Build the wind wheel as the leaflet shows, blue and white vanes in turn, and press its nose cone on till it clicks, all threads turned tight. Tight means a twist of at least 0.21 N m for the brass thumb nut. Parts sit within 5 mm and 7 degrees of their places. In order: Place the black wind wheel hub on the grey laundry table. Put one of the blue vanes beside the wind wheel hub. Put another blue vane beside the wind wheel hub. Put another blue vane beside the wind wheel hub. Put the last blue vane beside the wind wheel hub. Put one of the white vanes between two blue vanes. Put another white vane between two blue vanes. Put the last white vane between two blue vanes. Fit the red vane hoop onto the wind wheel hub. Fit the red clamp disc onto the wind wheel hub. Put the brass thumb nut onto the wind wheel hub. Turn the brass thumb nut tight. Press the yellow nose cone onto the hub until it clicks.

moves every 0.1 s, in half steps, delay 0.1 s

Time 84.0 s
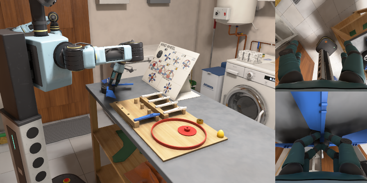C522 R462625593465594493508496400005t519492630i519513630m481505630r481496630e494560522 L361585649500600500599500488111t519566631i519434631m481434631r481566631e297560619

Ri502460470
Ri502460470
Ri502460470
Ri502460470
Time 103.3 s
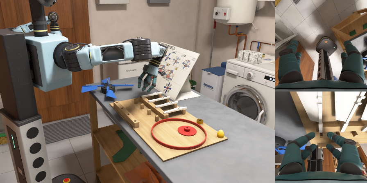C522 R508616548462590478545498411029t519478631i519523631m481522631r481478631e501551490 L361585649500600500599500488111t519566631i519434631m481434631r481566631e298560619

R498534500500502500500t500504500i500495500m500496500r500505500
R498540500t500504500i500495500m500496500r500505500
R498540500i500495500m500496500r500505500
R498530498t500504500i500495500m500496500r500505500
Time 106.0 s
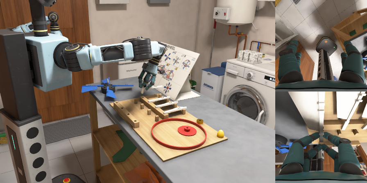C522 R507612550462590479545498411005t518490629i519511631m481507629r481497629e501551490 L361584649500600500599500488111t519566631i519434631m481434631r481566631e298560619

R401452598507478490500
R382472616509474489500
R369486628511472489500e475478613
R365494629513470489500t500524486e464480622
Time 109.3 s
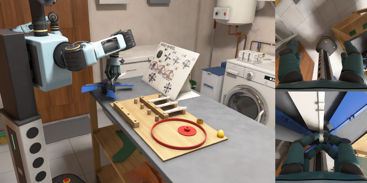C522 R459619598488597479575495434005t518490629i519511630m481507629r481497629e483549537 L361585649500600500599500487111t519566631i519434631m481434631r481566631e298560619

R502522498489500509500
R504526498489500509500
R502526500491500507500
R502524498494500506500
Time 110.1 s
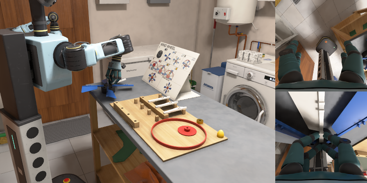C522 R459625599481594471575495434005t518490629i519511630m481507629r481497629e480555540 L361585649500600500599500488111t519566631i519434631m481434631r481566631e298560619

hold
Rt500513494i500477488m500481489r500519488
Rt500499500i500499500m500501500r500501500
Rt500498500i500502500m500502500r500498500
Rt500496500i500504500m500504500r500496500
Rt500490500i500511499m500510500r500484500
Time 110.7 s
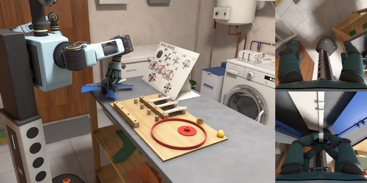C522 R459625599481594471575495434009t519488630i519513631m481509630r481496630e480556540 L361585649500600500599500488111t519566631i519434631m481434631r481566631e298560619

Rt500487501i500512500m500511501r500484501
Rt500492501i500508500m500510501r500486501
Rm500507501r500492501
Rt500501500r500493501
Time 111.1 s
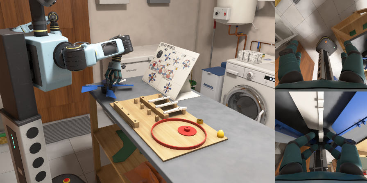C522 R459625599481594471575495434031t519476631i519523631m481519630r481483630e480556540 L361585649500600500599500487111t519566631i519434631m481434631r481566631e298560619

Rr500492501
Rr500491501
Rr500491502
R500494500r500490502
R500488500r500490502
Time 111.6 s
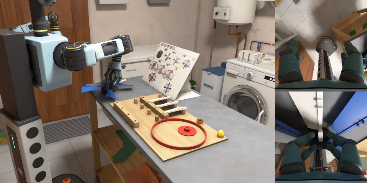C522 R459625598481594471575495434030t519477631i519524631m481522631r481481630e480556540 L361585649500600500599500487111t519566631i519434631m481434631r481566631e298560619

R500474500r500489502
R500454496r500498501
R505434490500504500500r500503500
R511420483500514500500r500505499e513454479
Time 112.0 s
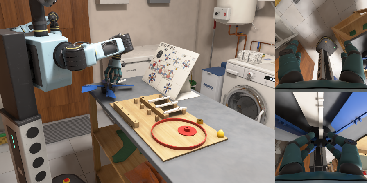C522 R459621599481594471575495434030t519477631i519524631m481523631r481472632e480554540 L361585649500600500599500488111t519566631i519434631m481434631r481566631e298560619

R528420466500538502500
R552430441500568504500
R574448417500600504500r500502500
R593466394500624506500
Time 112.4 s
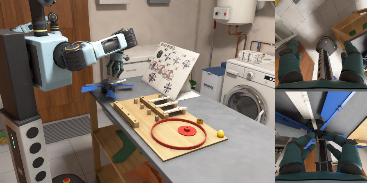C522 R463609594475594477559496420030t519477631i519524631m481523631r481476631e485547533 L361585649500600500599500488111t519566631i519434631m481434631r481566631e298560619

R602478380500638506500
R605488375502646506500e558496285
R603494375504648506500e531502278
R603498375504650506500
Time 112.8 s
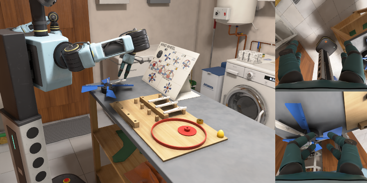C522 R479606577464593501491498400030t519477631i519524631m481523631r481477631e498544505 L361585649500600500599500488111t519566631i519434631m481434631r481566631e298560619

R602500376504650506500
R608500379506650504500
R614500383506650502500
R622502388506650502500
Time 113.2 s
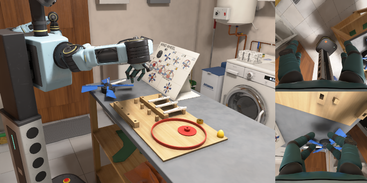C522 R496606559475592530422500437030t519477631i519524631m481523631r481477631e498548471 L361585649500600500599500488111t519566631i519434631m481434631r481566631e298560619

R628502390504650500500
R632502390504650498500
R624500386502650496500
R608498381502650496500e448552442
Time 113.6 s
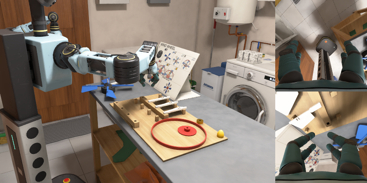C522 R513606545500591541400500501030t519477631i519524631m481523631r481477631e488559450 L361584649500600500599500488111t519566631i519434631m481434631r481566631e298559619

R582502381500644494500e453548453
R556508387500632494500i500499500
R534522410500606494500
R518538435500572496500
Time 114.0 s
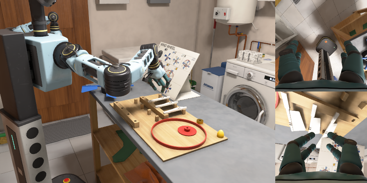C522 R529607525533590528434501575030t519477631i519523631m481523631r481477631e480567441 L361584649500600500599500488111t519566631i519434631m481434631r481566631e298559619

R508548462498542496500
R503548480498522498500
R501536490
R500522494
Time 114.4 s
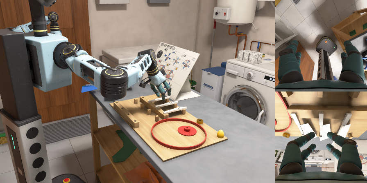C522 R531613519540590518454502589030t519477631i519523631m481523631r481477631e478569439 L361585649500600500599500488111t519566631i519434631m481434631r481566631e298559619

R500510498
hold
hold
R498500498
hold
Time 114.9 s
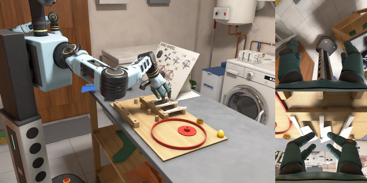C522 R531615518540590518455502590030t519477631i519523631m481523631r481477631e478569439 L361585649500600500599500488111t519566631i519434631m481434631r481566631e298559619

hold
hold
hold
R498500500
hold
R496500500
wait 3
R498504500t500504500i500496500m500496500r500505500
R498512500
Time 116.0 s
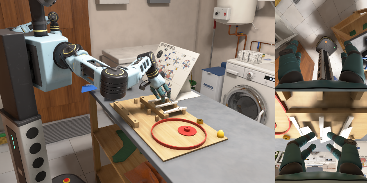C522 R531616519540590518455502589029t519477631i519523631m481523631r481477631e477569439 L361584649500600500599500488111t519566631i519434631m481434631r481566631e298559619

R498524500t500504500i500496500m500496500
R498534500t500504500i500496500m500496500r500505500
R498538500t500504500i500496500m500496500r500505500
R498538500t500504500i500496500m500496500
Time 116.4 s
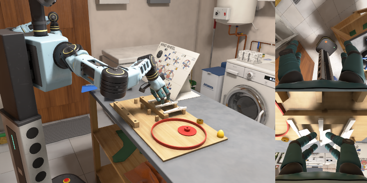C522 R531619519540590518456502590019t519483631i519518631m481518631r481483631e478569439 L361584649500600500599500488111t519566631i519434631m481434631r481566631e298559619

R498530500t500504500i500496500m500496500r500505500
R498520498t500504500i500496500m500496500r500505500
Rt500504500i500496500m500496500r500505500
R498504498t500499500i500496500m500496500r500505500
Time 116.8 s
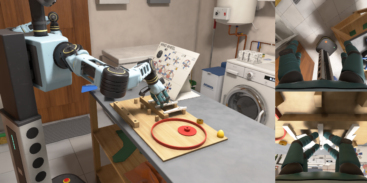C522 R531624519540590518455502590011t519487631i519513631m481514631r481489631e478568439 L361584649500600500599500488111t519566631i519434631m481434631r481566631e298559619

Ri500499500m500496500r500505500
Ri500501500m500496500r500505500
Rt500501500i500499500m500499500r500501500
Rt500512496i500483493m500486493r500514492
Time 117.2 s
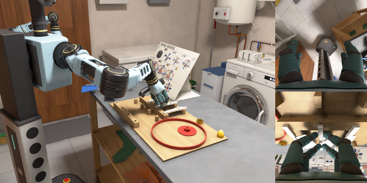C522 R531624519540590518455502589012t519485631i519513631m481509631r481494631e478568439 L361585649500600500599500488111t519566631i519434631m481434631r481566631e298559619

Rt500522490i500469482m500472482r500528481
Rt500527483i500461471m500464471r500536470
Rt500526484m500466473r500534472
Rm500465473r500534472
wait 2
R498494500
R498488500
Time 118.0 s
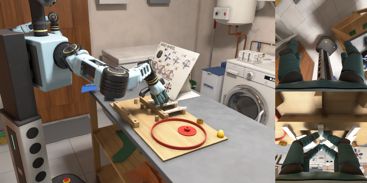C522 R531625519540590518455502589005t519489630i519510630m481506629r481497629e478568439 L361584649500600500599500488111t519566631i519434631m481434631r481566631e298559619

R498474500
R498458500
R498438500
R498424506500496500500
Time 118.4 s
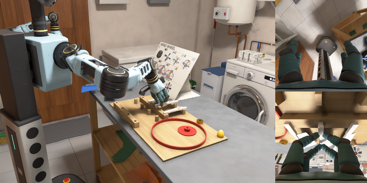C522 R531622519540590518455502589005t519489630i519510630m481506629r481497629e478568439 L361584649500600500599500488111t519566631i519434631m481434631r481566631e298559619

R494418528500484498500
R488420555502470498500
R476436597504450496500
R463452632506432494500
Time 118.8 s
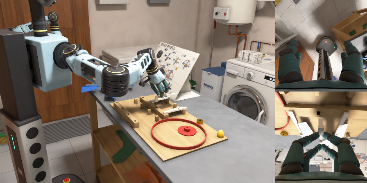C522 R530610522539590520450502586005t519489630i519510630m481506629r481497629e480567441 L361584649500600500599500488111t519566631i519434631m481434631r481566631e298559619

R448470657506420494500
R433484666508416495500
R417492665510416497500
R403496658510418497500e550446592
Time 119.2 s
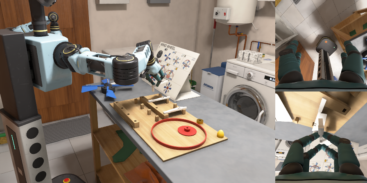C522 R524604544531588536422502562005t519489630i519510630m481506629r481497629e489559450 L361585649500600500599500487111t519566631i519434631m481434631r481566631e298559619

R388498649510420499500t500524486i500461470
R375498638510422499500
R361500625512424501500
R348500612512424501500
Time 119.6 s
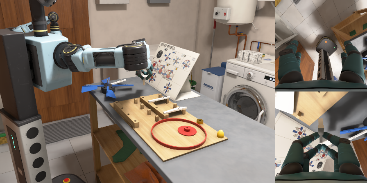C522 R510604566516586548404502529005t519489630i519510630m481506629r481497629e496551465 L361584649500600500599500488111t519566631i519434631m481434631r481566631e298559619

R339500598512424503500e518476597
R332500585510424503500e513480599
R325498573510422505500e507482603
R321498564510422505500
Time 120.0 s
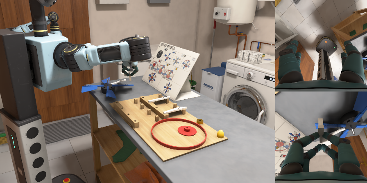C522 R484604586492584554401501484005t519489630i519510630m481506629r481497629e500547481 L361585649500600500599500488111t519566631i519434631m481434631r481566631e298560619

R322498560510418507500
R330500561509420509500
R354510554507428509500
R385524546507442509500
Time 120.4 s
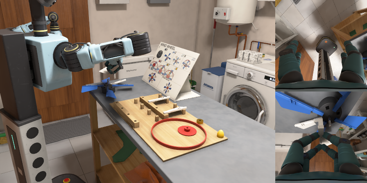C522 R457603596468581549416501445005t519489630i519510630m481506629r481497629e500546498 L361585649500600500599500488111t519566631i519434631m481434631r481566631e298560619

R426540529506462504500
R459550515
R484546503
R494534498502496502500
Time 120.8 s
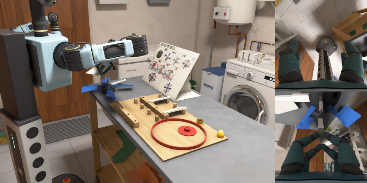C522 R442608602455579541433500426005t519489630i519510630m481506629r481497629e498551511 L361585649500600500599500488111t519566631i519434631m481434631r481566631e298560619

hold
R500508498
hold
hold
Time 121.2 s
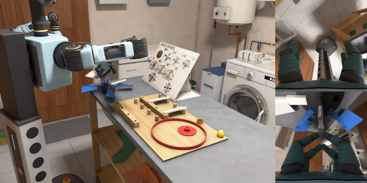C522 R441613602453579541434500425005t519489630i519510630m481506629r481497629e498554512 L361585649500600500599500488111t519566631i519434631m481434631r481566631e298560619

hold
hold
hold
hold
R502498496
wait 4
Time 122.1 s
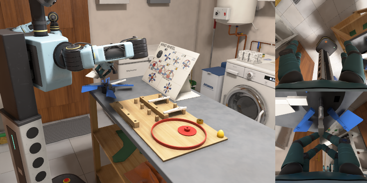C522 R441613602453578541434500425005t519489630i519510630m481506629r481497629e498554512 L361585649500600500599500488111t519566631i519434631m481434631r481566631e298560619

R500506496498498502500
R500514498496496506500
R500518498
R500518498
R500516496
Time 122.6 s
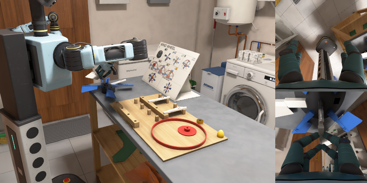C522 R441615602451578539435497424005t519489630i519510630m481506629r481497629e498555512 L361585649500600500599500488111t519566631i519434631m481434631r481566631e298560619

R500516496498500500500
R500514496496500498500t500524487i500461469
R502514496496500496500
R502516496494500494500
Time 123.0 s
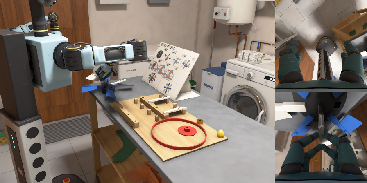C522 R441617602451579537436496424005t519489630i519510630m481506629r481497629e498557513 L361585649500600500599500488111t519566631i519434631m481434631r481566631e298560619

R500518496493500491500
R498524498491500489500
R498528500491500487500
R498530500491500489500
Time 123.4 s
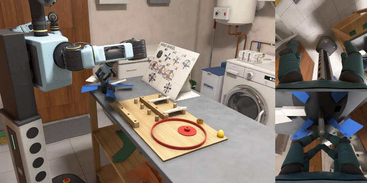C522 R441620602455582534435496424005t518489630i519510630m481506629r481497629e497556515 L361585649500600500599500488111t519566631i519434631m481434631r481566631e298560619

R500526498
R500516498496500496500
hold
R500504496
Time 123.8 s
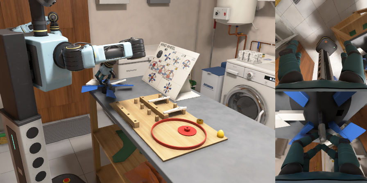C522 R441624603458585531435496424005t518489630i519510630m481506629r481497629e496556519 L361585649500600500599500488111t519566631i519434631m481434631r481566631e298560619

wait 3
Rt500518491i500468479m500473482r500527481
Rt500506498i500488495m500490495r500510495
Rt500499500i500501500m500501500r500499500
Rt500497500i500503500m500503500r500497500
Rt500496500i500505500m500505500r500495500
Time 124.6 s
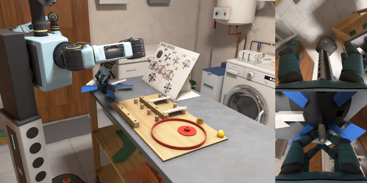C522 R441625603458585531435496424009t518487630i519512631m481508630r481495630e495556519 L361585649500600500599500488111t519566631i519434631m481434631r481566631e298560619

Rt500488501i500511500m500512501r500485501
Rm500512501r500485501
Rt500494500m500510501r500487501
Rt500499500i500503500m500506501
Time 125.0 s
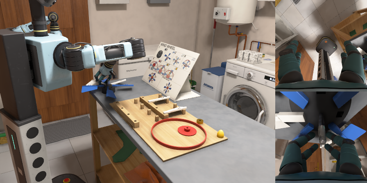C522 R441625603458585531435496424028t518477631i519521631m481518630r481482631e495556519 L361585649500600500599500488111t519566631i519434631m481434631r481566631e298560619

Rr500496500
hold
Rr500499500
hold
R500498498
R500496498
R500488498
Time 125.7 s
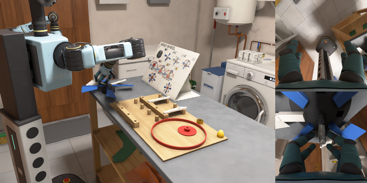C522 R441625603458585531435496424030t518477631i519523631m481522631r481477631e495556519 L361585649500600500599500488111t519566631i519434631m481434631r481566631e298560619

R500478496
R500460496
R502442494500502500500e501468492
R515426487500508500500
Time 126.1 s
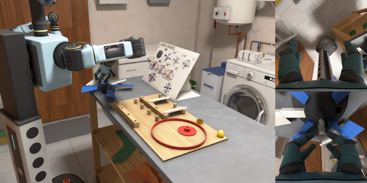C522 R441621603458585531435496424030t518477631i519523631m481522631r481477631e496555518 L361585649500600500599500488111t519566631i519434631m481434631r481566631e298560619

R534420472500518498500
R568430446500534498500
R599446424498550498500
R628464412498562498500
